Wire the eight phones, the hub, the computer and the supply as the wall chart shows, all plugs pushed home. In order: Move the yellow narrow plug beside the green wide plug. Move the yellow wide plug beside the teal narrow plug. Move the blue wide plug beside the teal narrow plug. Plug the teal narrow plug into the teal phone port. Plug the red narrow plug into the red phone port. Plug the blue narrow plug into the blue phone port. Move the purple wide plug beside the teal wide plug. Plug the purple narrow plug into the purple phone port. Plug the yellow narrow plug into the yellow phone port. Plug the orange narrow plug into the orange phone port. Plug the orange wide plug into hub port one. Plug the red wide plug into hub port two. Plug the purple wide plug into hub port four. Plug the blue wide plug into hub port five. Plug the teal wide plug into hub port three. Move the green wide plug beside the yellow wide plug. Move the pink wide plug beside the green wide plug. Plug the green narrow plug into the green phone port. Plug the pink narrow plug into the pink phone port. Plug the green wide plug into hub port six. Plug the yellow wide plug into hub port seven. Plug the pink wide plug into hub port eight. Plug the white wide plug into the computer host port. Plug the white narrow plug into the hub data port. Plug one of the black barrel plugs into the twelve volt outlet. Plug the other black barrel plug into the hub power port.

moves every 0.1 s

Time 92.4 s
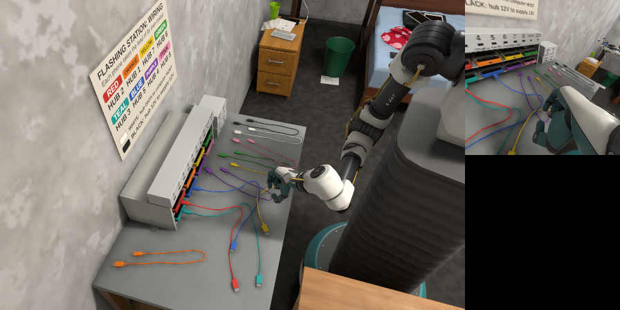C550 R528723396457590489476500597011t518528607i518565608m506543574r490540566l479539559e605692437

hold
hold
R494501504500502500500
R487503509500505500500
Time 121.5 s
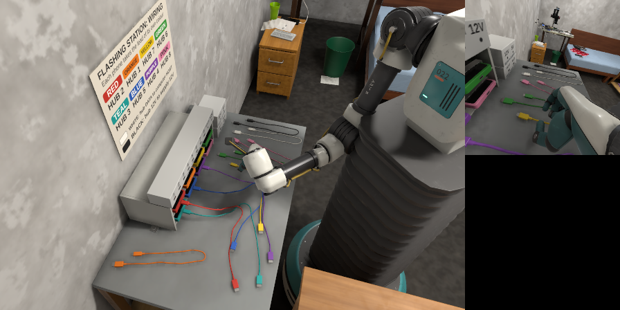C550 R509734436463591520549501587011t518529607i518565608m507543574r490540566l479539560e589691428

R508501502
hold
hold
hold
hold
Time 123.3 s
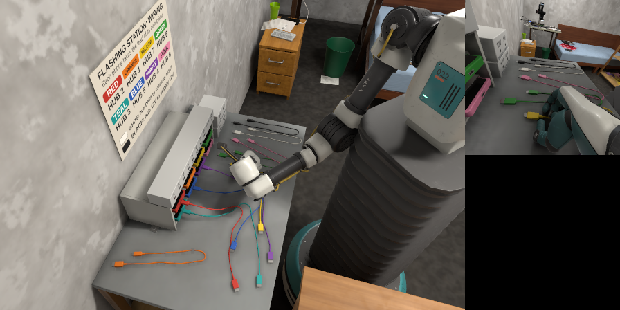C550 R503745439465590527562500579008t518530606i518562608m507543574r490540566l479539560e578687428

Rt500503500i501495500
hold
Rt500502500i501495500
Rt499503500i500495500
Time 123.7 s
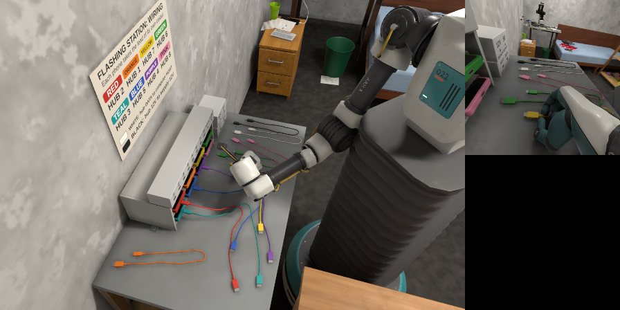C550 R504745439465590527562500579001t518534606i519557608m507543574r490540566l479539560e578687427

hold
Rt500502499i500498499
Rt501509496i502492495m500500497r500500498l500500498
Rt500505497i501495497r500500497
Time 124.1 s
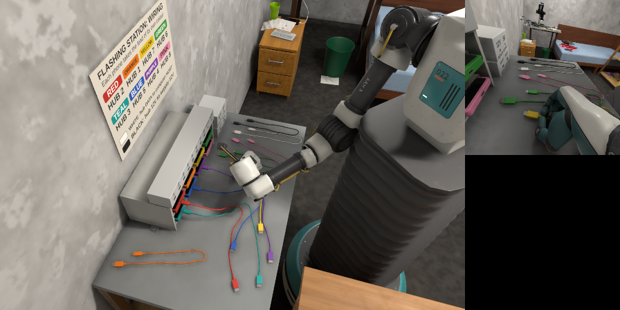C550 R504745439466590527562500579000t518537605i520553607m507543574r490540566l479539559e578687427

Rt500504498i500496498m500500497r500500497l500500497
Ri500495497m500500497r500500497
Rt500505498i500494497m500500497r500500497l501500498
Rt501506498i501494497m500500497l501501498
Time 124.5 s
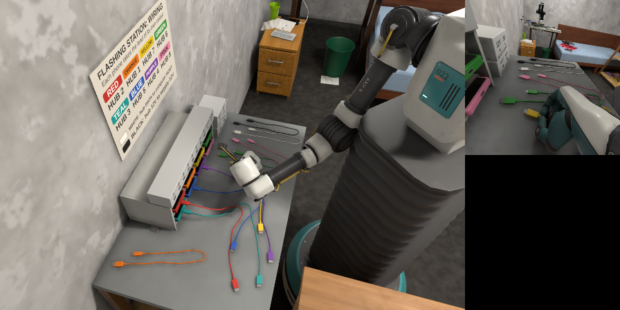C550 R504745439466590527562500579000t518537605i519552607m507543569r490540561l479539556e578687427

Rt500507497i501493497r500501498
Rt501508497i502492496m500501498l500501499
Rt501509496
Rt501510495i502491494
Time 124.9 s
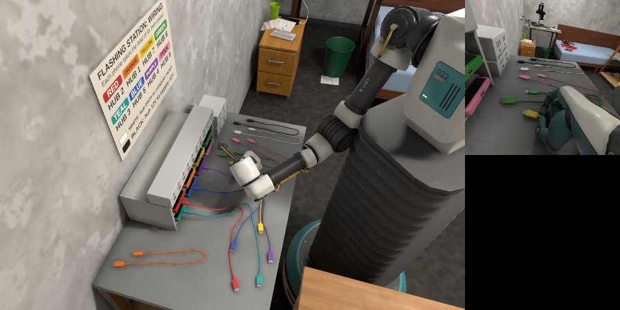C550 R504745439466590527562500579000t518538606i522552608m507544567r490541560l479541554e579687427

Rt501510495i499490493
Rt501510495i500489493
Rt502511494l500500499
Rt501512494i502488492
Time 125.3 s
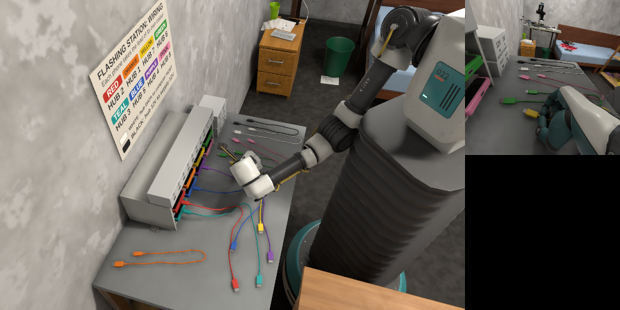C550 R504745439466590527562500579000t518538606i520552608m507544566r490541560l479541554e579687427

hold
R501495500t502513493i502487491r499501499
R501489500
R500478499t502514491i503486490m500500499r500501499l500500499
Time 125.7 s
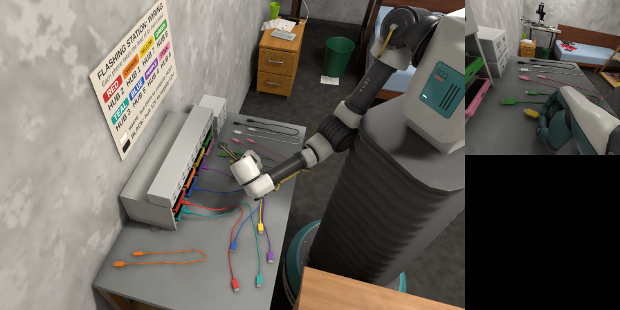C550 R504744439466590527562500579000t517538606i519552608m507544566r490542559l479541554e579688428

R499470498500498500500t502512493i503488492m500500497r500501498l500501498
R495467494499494499500t501509495i502491494
R490469489499491498500t501510494i502490493r500501498
R485476487499489498500t501509495i502491494m500501499l500500499
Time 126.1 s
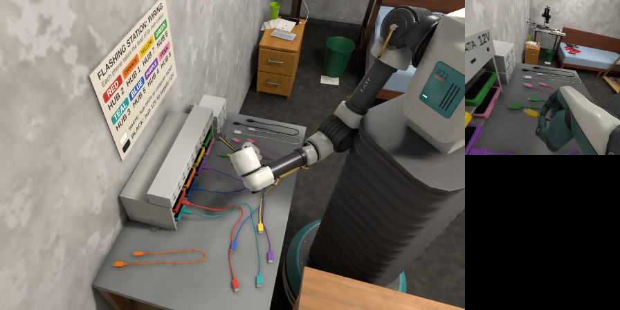C550 R502732437465591524557500582000t517538606i519552608m507544564r490543557l478542552e579687427

R484483487499488497500
R484487487499489498500
R484489487499489498500
R484490488499489498500
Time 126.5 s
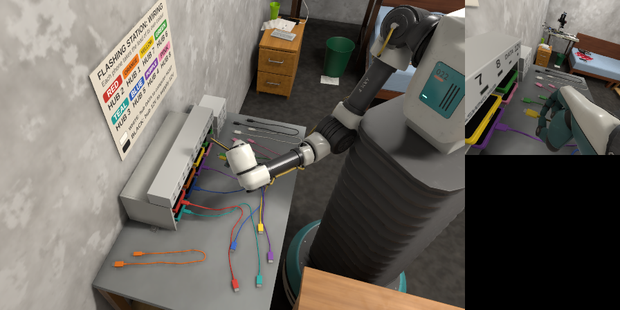C550 R494726431465592516541500591000t517538606i519552608m507545563r490543556l478541551e576685424

R483490490500490498500
R483492494500493499500
R486495498
R492497500499498500500
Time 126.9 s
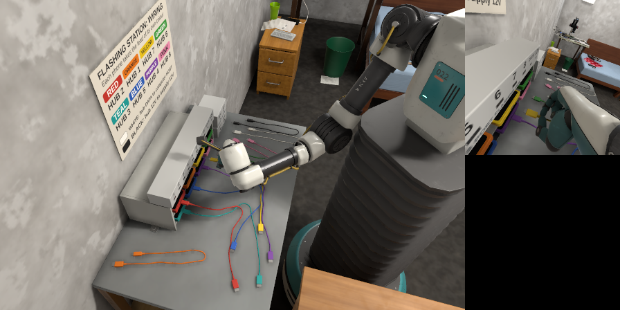C550 R487723428466593512531499595000t517538606i519552608m507545563r490543556l478541551e571683422

hold
R502498500500500501500
hold
hold
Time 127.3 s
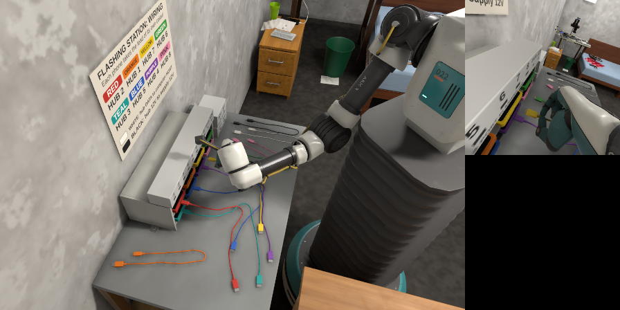C550 R486723428465593511531500595000t517538606i519552608m507545563r490543556l478541551e571683423

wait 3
R501498500
hold
hold
R495498501501500500500
R490498502
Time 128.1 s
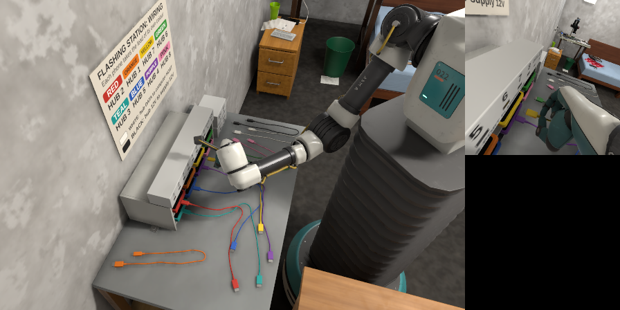C550 R485723428466593512531499595000t517538606i519552608m507545563r490543556l478541551e570682423

R489497502501500500500
R492498501
R494498501
R496498501
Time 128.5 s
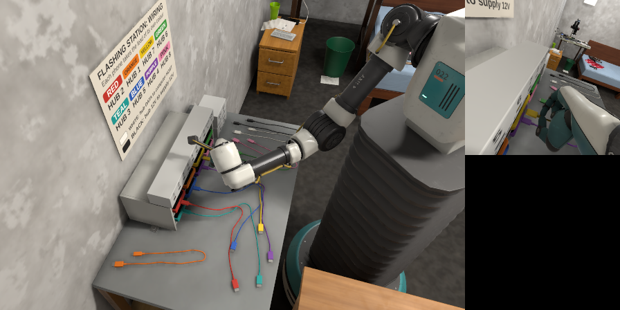C550 R481723429466593513531498595000t517538606i519552608m507545563r490543556l478541551e566680422

R496497502t501510494i502490493
R494497502t502512493i503488492
R493497502t503514491i503486490
R493498502t504516490i503484488
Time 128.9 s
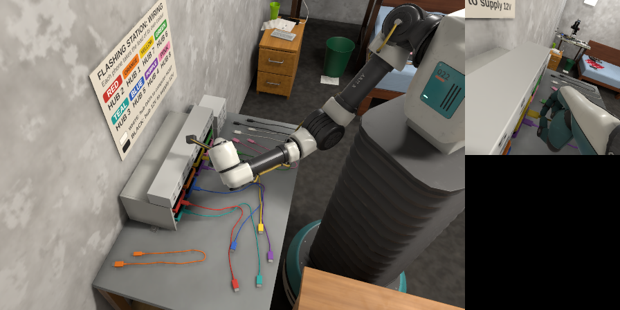C550 R480723430466593513531498595000t515538606i519552609m507545563r490543556l478541551e565679422

R494498501t505518489i504482486
Rt506519488i505481485
Rt506519488
hold
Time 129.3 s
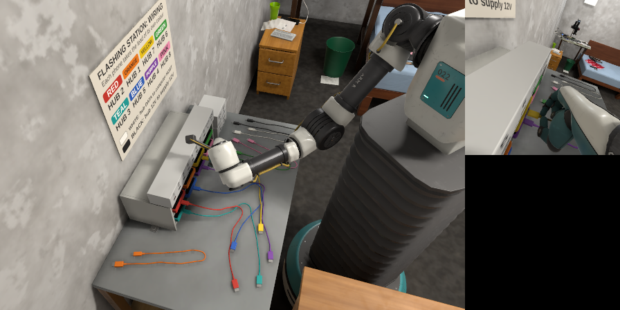C550 R480723430466593513531498595000t514538606i519553609m507545563r490543556l478541551e564679422

hold
R494497501
R493497501
hold
R496497501
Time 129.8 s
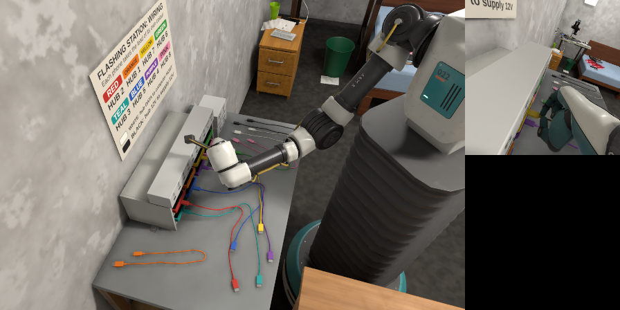C550 R479723430466593513531498595000t514538606i519553609m507545563r490543556l478541551e563678422

hold
hold
R497497500
R498497500t505513493i503487490m500500502r500499502l501500501
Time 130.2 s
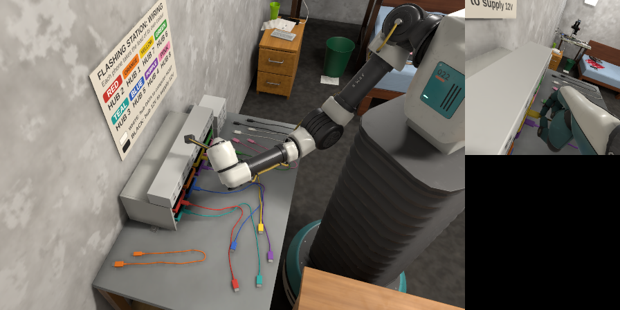C550 R479723430466593513531498595000t514538606i519553609m507545563r490543556l478541551e564678422

R500497500t504501498i501501496m500497505r500496504l501498505
R501497500t503492502i499511499m499499507r500498508
R502497499t503490501i498513499m499500504r500499507l500498506
R504498499t501491501m500500506
